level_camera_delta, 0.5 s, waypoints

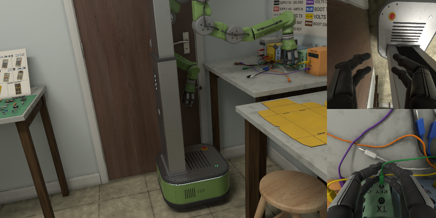R 678 417 1640, 9 100 2, -22 0 98, 0, tips 19 -3 146, 18 6 146, -18 10 146, -18 -11 145. L 96 705 1959, -24 97 -5, 19 0 -98, 50, tips 18 33 146, 18 -33 146, -18 -33 146, -18 33 146. Base. Camera 1305, -4 35 94, 99 10 0

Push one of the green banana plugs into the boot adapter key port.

R507500501500500500500t500527481i500460470m500461473r500538474 L500500500500500500501t500500500i500500501m500500501r500500501 B500500500
